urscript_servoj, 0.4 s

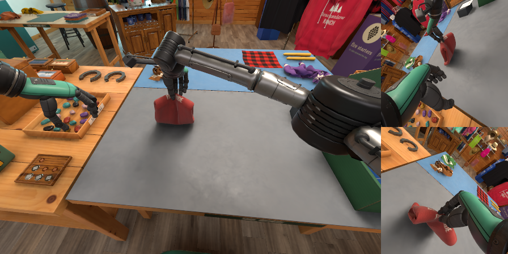R joints 90 1 -82 67 47 -75 62, 602 121 171, 3 0 -100, 99 13 3, 0, tips 14 37 126, 24 50 126, 5 52 125, -13 47 121, -28 49 109. L joints 120 98 -107 118 103 -62 -23, 421 349 203, 0 0 -100, -76 65 0, 60, tips 15 -9 124, 21 -84 125, 4 -85 125, -13 -85 121, -28 -87 109. Torso joints 253. Base. Head 6 40. Camera 134 8 506, 68 7 -73, 10 -100 -1
servoj([1.5641, 0.0099, -1.4282, 1.1734, 0.8173, -1.3049, 1.0764]) # right
rq_move(255) # right
set_thumb([0.014, 0.037, 0.126]) # right
set_index([0.024, 0.050, 0.126]) # right
set_middle([0.005, 0.052, 0.125]) # right
set_ring([-0.013, 0.047, 0.121]) # right
set_little([-0.028, 0.049, 0.109]) # right
servoj([2.0881, 1.7133, -1.8653, 2.0626, 1.8045, -1.0792, -0.3935]) # left
rq_move(95) # left
set_thumb([0.015, -0.009, 0.124]) # left
set_index([0.021, -0.084, 0.125]) # left
set_middle([0.004, -0.085, 0.125]) # left
set_ring([-0.013, -0.085, 0.121]) # left
set_little([-0.028, -0.087, 0.109]) # left
set_torso([0.253])
set_base([0.000, 0.000, 0.0000])
set_head([0.0969, 0.7008])

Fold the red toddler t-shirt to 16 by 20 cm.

servoj([1.6315, 0.0878, -1.3561, 1.2602, 0.9303, -1.3404, 0.9243]) # right
set_thumb([0.019, 0.069, 0.112]) # right
set_index([0.019, 0.034, 0.119]) # right
set_middle([0.005, 0.045, 0.122]) # right
set_ring([-0.013, 0.048, 0.121]) # right
set_little([-0.027, 0.050, 0.109]) # right
servoj([2.0904, 1.7144, -1.8622, 2.0642, 1.8050, -1.0827, -0.3920]) # left
set_index([0.021, -0.085, 0.125]) # left
set_little([-0.027, -0.087, 0.110]) # left
set_torso([0.252])
set_base([0.000, 0.000, -0.0001])
